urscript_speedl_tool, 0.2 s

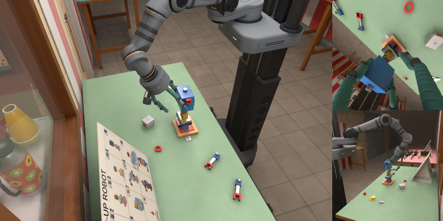R 24 709 750, 48 87 14, -84 50 -23, 89. Base. Camera 881, -2 71 71, 100 3 0

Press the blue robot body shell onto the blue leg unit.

speedl(in_tool([0.011, 0.005, 0.035, 0.00, 0.00, 0.00]), a=5)
rq_move(155)
set_base([0.000, 0.000, 0.00])
